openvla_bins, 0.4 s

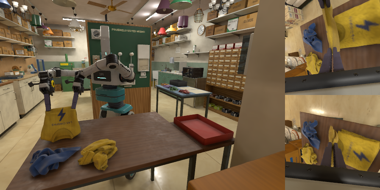R -628 98 941, 28 92 -26, -29 34 90, 7. L -486 87 992, -2 93 -37, -29 35 89, 6. Base. Camera 1306, 0 -97 -24

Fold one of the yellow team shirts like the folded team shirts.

127 131 133 128 128 128 14 127 130 133 128 128 128 0 128 128 128
